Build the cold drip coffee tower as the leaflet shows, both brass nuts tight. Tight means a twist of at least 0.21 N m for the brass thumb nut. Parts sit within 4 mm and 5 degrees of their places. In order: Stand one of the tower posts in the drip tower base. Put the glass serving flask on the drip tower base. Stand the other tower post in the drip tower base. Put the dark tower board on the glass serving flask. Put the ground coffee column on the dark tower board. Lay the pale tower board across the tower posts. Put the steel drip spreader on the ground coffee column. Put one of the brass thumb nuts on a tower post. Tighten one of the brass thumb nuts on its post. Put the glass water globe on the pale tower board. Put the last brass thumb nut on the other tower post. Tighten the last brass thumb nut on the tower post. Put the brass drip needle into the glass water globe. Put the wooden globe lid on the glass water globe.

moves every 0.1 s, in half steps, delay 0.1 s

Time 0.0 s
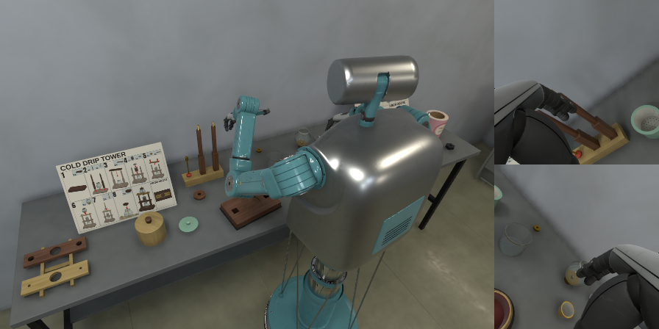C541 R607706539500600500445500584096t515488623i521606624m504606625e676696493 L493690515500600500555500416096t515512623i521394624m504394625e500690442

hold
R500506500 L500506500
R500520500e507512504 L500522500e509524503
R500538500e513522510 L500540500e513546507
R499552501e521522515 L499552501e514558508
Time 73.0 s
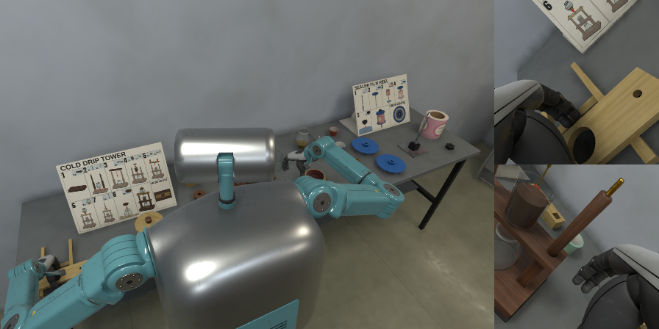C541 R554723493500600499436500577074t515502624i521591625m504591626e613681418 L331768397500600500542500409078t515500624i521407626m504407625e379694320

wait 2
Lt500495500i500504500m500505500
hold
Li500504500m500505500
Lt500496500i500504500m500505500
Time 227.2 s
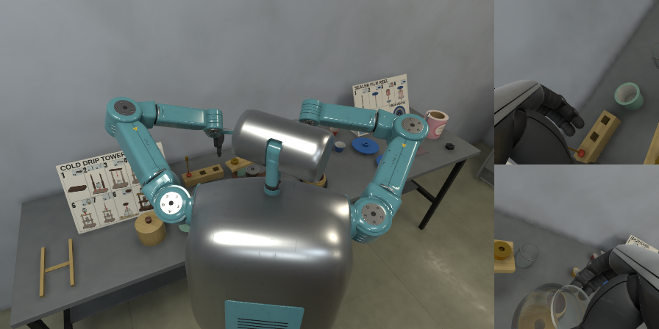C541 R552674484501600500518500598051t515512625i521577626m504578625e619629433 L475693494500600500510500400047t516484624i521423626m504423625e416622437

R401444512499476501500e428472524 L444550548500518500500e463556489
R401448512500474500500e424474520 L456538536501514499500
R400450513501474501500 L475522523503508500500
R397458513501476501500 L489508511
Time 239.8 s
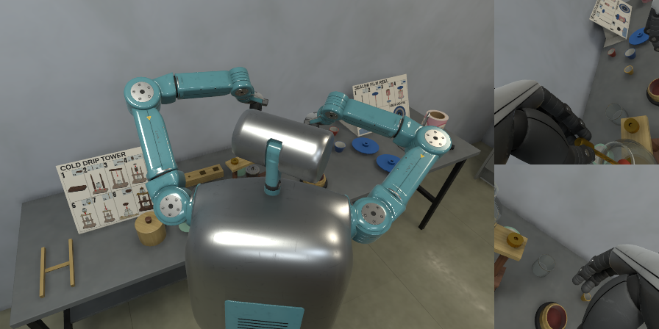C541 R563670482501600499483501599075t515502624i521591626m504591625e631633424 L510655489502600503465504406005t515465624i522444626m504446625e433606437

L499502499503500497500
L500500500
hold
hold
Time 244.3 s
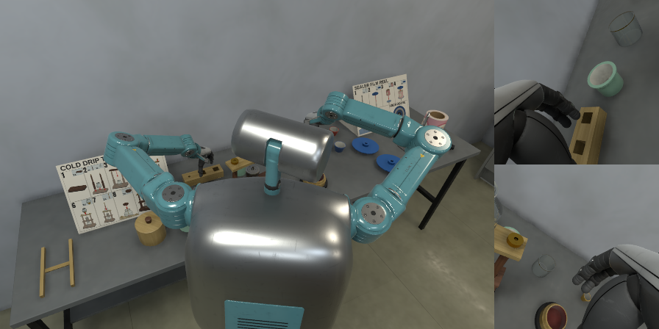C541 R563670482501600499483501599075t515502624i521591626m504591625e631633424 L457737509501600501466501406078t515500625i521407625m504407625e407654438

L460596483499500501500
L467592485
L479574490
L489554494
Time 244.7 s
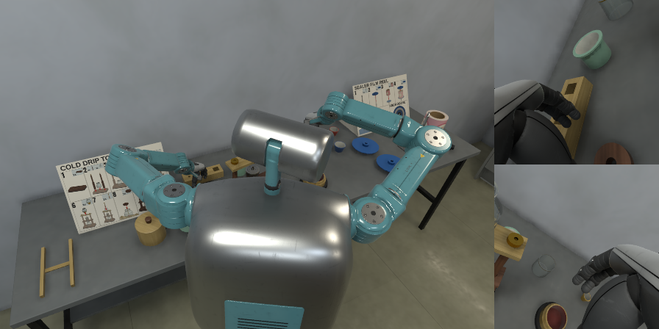C541 R563670482502600499483501599075t515502624i521591626m504591625e631633424 L450755506500600500466500406078t515500625i521407625m504407625e407664437

L496528499
hold
L500500500
hold
hold
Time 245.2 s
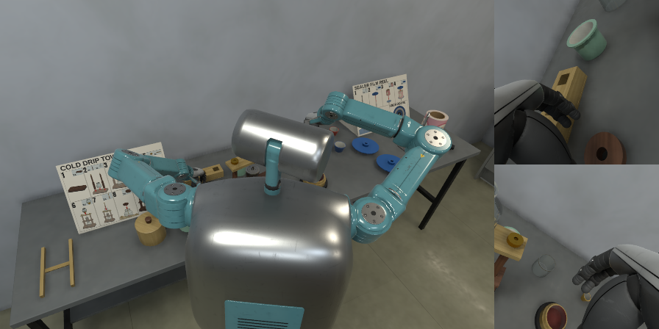C541 R563670482502600499483501599075t515502624i521591626m504591625e631633424 L449759506500600500466500406078t515500625i521407625m504407625e408666437

L500518500
L501536499
L503542500
L500538500e516522507
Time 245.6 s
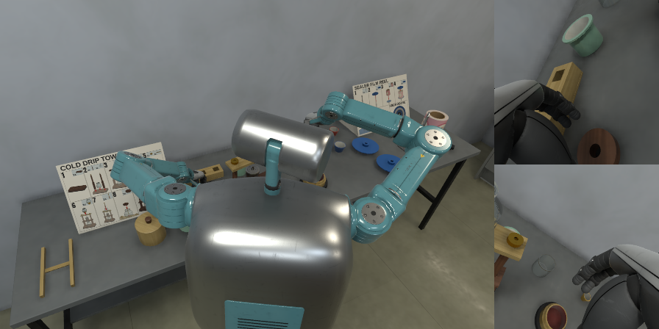C541 R563670482502600499483501599075t515502624i521591626m504591625e631633424 L450765506500600500466500406078t515500625i521407625m504407625e410670437

L501534499
L500528500
L500516500
hold
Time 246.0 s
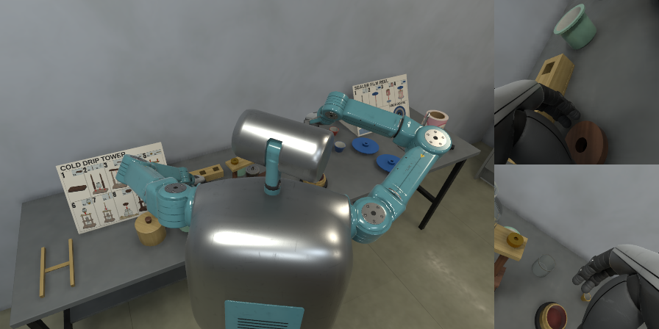C541 R563670482502600499483501599075t515502624i521591626m504591625e631633424 L450771506500600500466500406078t515500625i521407625m504407625e412674438

hold
L500500500
hold
Lt500496500i500505500m501505500
hold
Lt500496500i500505500m500505500
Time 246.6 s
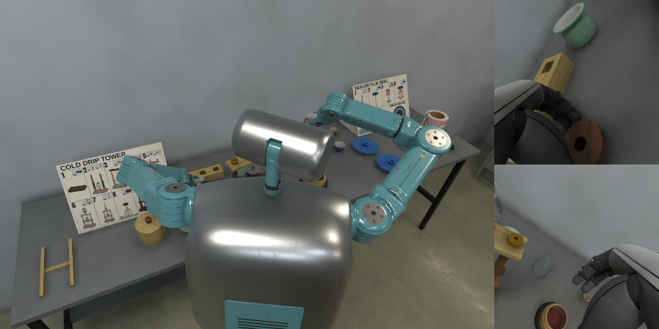C541 R563670482502600499483501599075t515502624i521591626m504591625e631633424 L450771506500600500466500406073t515498625i521410625m504410625e412674438

Lt500496500i500505500m500505500
Lt500496500i500505500m500505500
Lt500496500i500505500m500505500
Lt500496500i500505500m500505500
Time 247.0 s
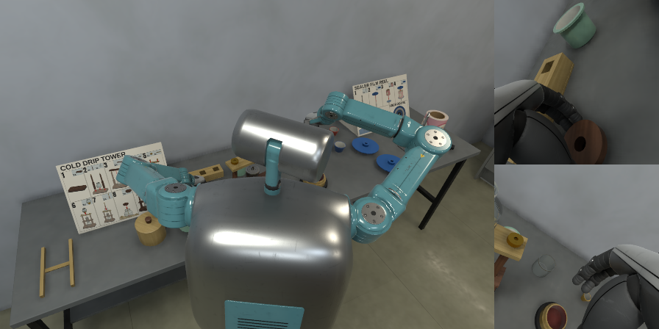C541 R563670482502600499483501599075t515502624i521591626m504591625e631633424 L450771506500600500466500406061t515493625i521417625m504417625e412674438

Lt500496500i500505500m500505500
Lt500496500i500505500m500505500
Lt500496500i500505500m500505500
Lt500499500i500501500m499500500
Lt500494500i500502500m500501500
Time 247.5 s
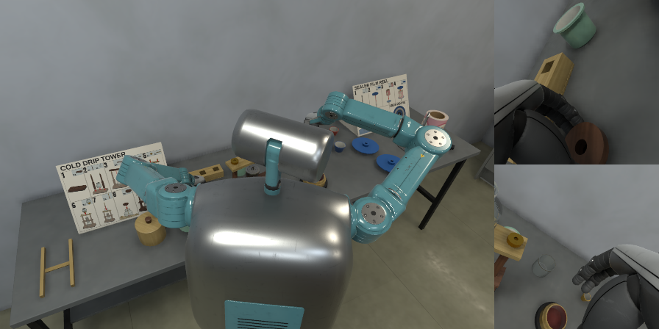C541 R563670482502600499483501599075t515502624i521591626m504591625e631633424 L450771506500600500466500406054t515491625i521422625m504421625e412674438

Lt500489499i499505499m500502499
Lt500487499i499507499m501503499
L500486500
L503460500t501488499i500509499m500506499
L508434497
L520418494500504500500
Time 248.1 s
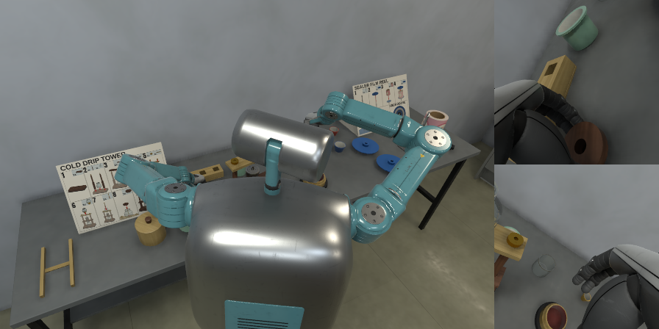C541 R563670482502600499483501599075t515502624i521591626m504591625e631633424 L450767506500600500466500406052t515488624i521422625m504421625e411672438

L531410491
L538404490500506500500e483442494
L542400488500506500500e487440496
L545398488499506501500
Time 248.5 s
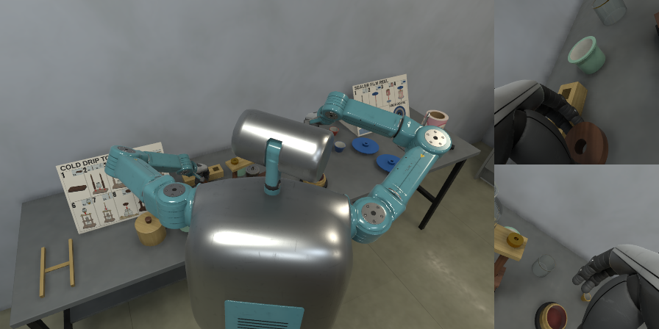C541 R563670482501600499483501599075t515502624i521591626m504591625e631632424 L456746504500600501463501407052t516489625i521422625m504422625e405658436

L547400487497506500500
L547400487499508499500
L545398488500508500500
L545398488500506500500e504450501
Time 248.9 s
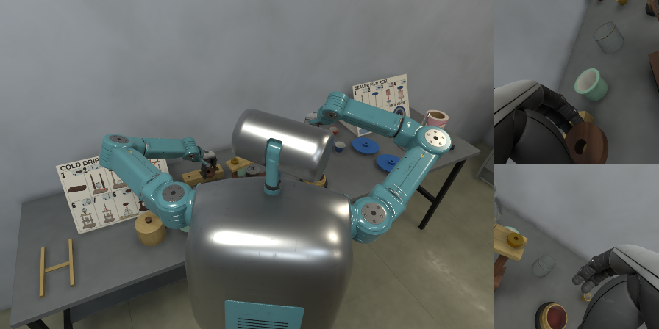C541 R563670482502600499483501599075t515502624i521591626m504591625e631632424 L466725501500600501458501409052t516489625i521422625m504422625e404648435

Re499494499 L545400488499506501500e510448504
Re500492497 L545400488499506501500e513450504
L545396488499506499500t499487499e514452503
L545400486499506499500e517452503
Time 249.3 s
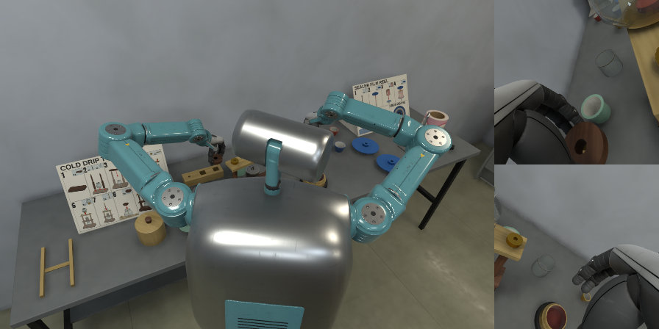C541 R563670482502600499483501599075t515502624i521591626m504591625e631632424 L475703499499600501454500411052t516489625i521423625m504422625e407638436

L547398490500506500500
L545400488500506500500
L545398488500506500500
L545398488500506500500
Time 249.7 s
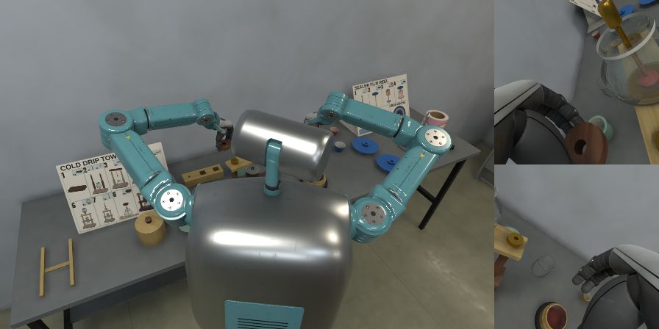C541 R563670482502600499483501599075t515502624i521591626m504591625e631632424 L485683496500600500451500413052t514489625i521423625m504422625e411628437

L548400488500506500500e535448504
L549402487500508500500
L555406484500508500500
L562412483500506500500
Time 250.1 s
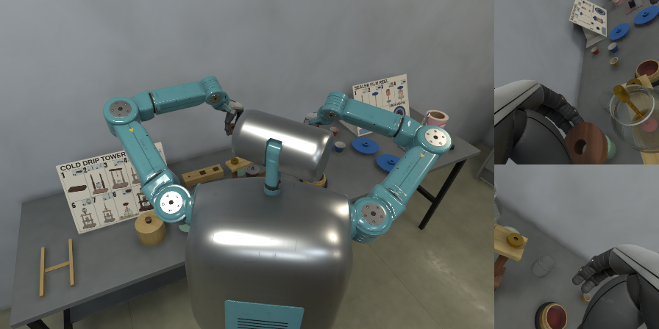C541 R563670482502600499483501599075t515502624i521591626m504591625e631632424 L494664494500600501447500415052t514489625i521423625m504422625e417620437

L568442483500506500500
L571484483500506500500t501487499e551476514
L556522486e537490514
L530540493e514504511
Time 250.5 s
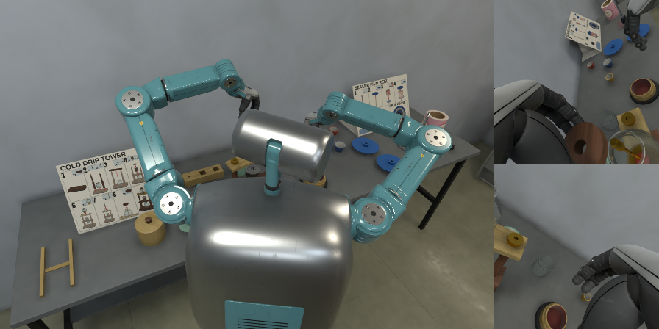C541 R563670482502600499483501599075t515502624i521591626m504591625e631632424 L509653490499600500443500418052t515489625i521423625m504422625e429613440

L508536497e503510508
Le497506503
hold
L500500500
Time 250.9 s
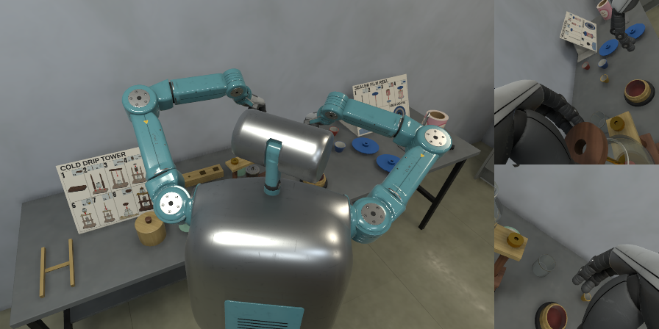C541 R563670482502600499483501599075t515502624i521591626m504591625e631632424 L511658489500600500443500418052t515489625i521423625m504422625e429614441

hold
hold
hold
L500508503499500499500
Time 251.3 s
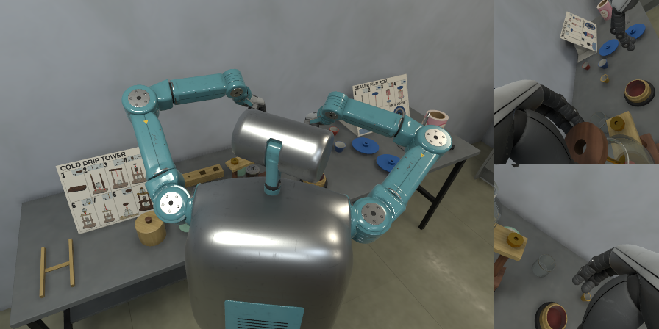C541 R563670482502600499483501599075t515502624i521591626m504591625e631632424 L511659489500600500443500418052t515489625i521423625m504422625e429614441

L499518504
L499524504
L500524500
L500524500
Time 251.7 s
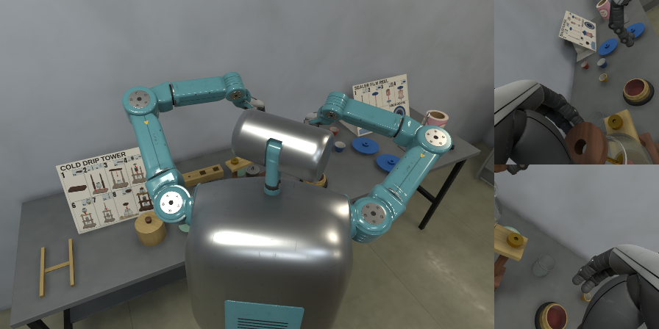C541 R563670482502600499483501599075t515502624i521591626m504591625e631632424 L511663490500600500443500418052t515489625i521423625m504422625e429616442

L500526500
L500530500
L500532500
L500530500
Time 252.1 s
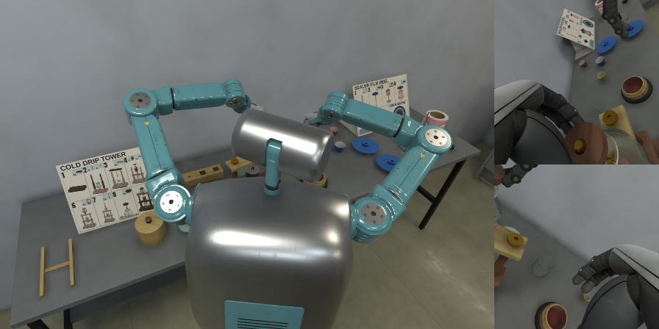C541 R563670482502600499483501599075t515502624i521591626m504591625e631632424 L511668489500600500443500418052t515489625i521423625m504422625e428618443

L500526500t502487499i499508499m501505499
L500516500
hold
L500502500499500501500
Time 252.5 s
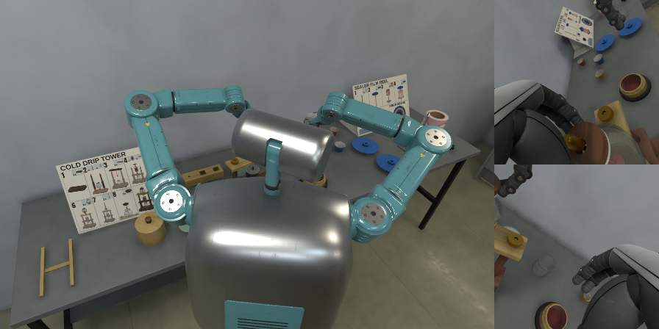C541 R563670482502600499483501599075t515502624i521591626m504591625e631632424 L511672490500600500443500418052t516489625i521423625m504422625e428620444

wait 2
Lt500493500i500504500m500502500
Lt500499500i500500501m500500501
Lt500501500i500499500m500499500
Lt500502500i500499500m500498500
Lt500502500i500498499m500498499
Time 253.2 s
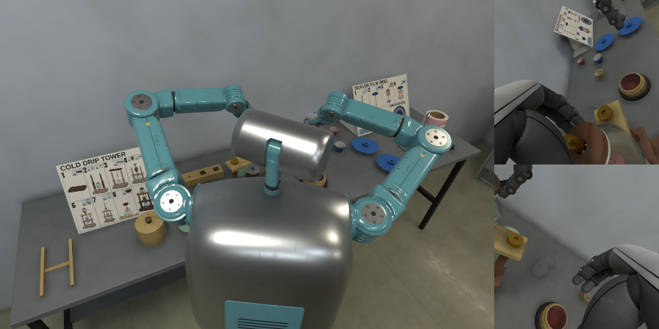C541 R563670482502600499483501599075t515502624i521591626m504591625e631632424 L511672490500600499443499418055t515490625i521421626m504421626e428620444

L500494500t500503500i500497500m500497500e501492496
L500472500t500507500i500490500m500491500e500484492
L500448500t500507500i500489500m500490500e503478489
L500432500t500504500m500492500e506476489
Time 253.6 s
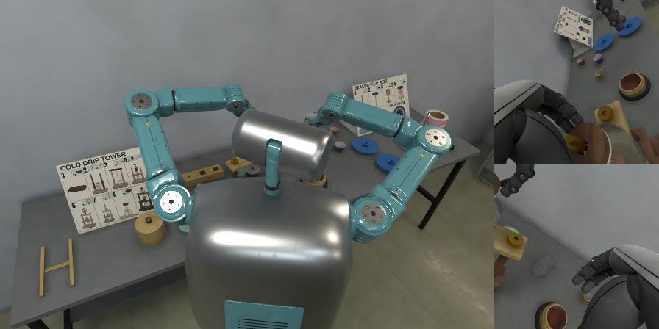C541 R563670482502600499483501599075t515502624i521591626m504591625e631632424 L511670490500600499443499418063t515494625i521416626m504416625e429619444

L500428500e506476489
L501424501e508474489
L500424500e511474489
L500434500e510480490
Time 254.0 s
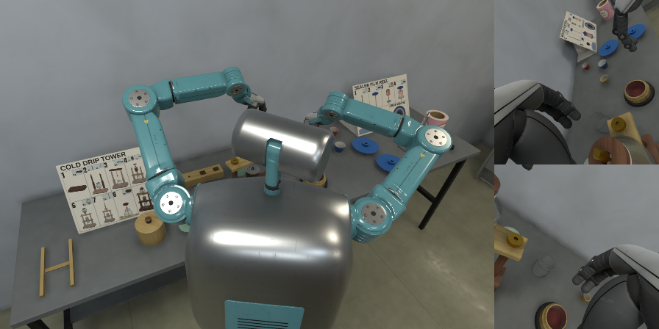C541 R563670482502600499483501599075t515502624i521591626m504591625e631632424 L511656490500600499443499418075t515498625i521409625m504409625e430614441

L500450500e510484493
L500474500
hold
L500500500
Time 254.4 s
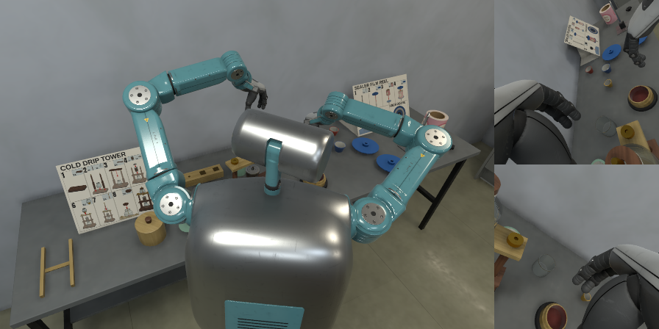C541 R563670482502600499483501599075t515502624i521591626m504591625e631632424 L511645489500600499443499418075t515498625i521409625m504409625e432610440

hold
hold
hold
hold
